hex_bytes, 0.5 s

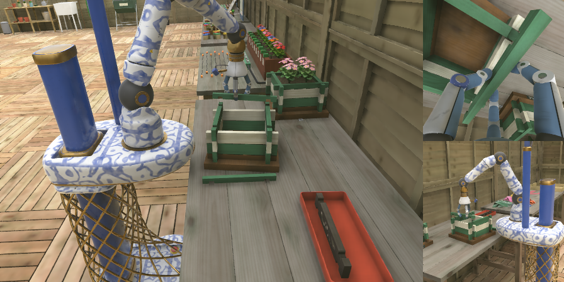R 80 451 1160, -1 100 0, 17 0 99, 40, tips 0 -11 147, 30 18 148, -33 20 148. Base. Camera 661, -3 49 87, 100 5 0

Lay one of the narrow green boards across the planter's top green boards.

81080585C7A27BC7E0D1B800800800800800800800800800800800800
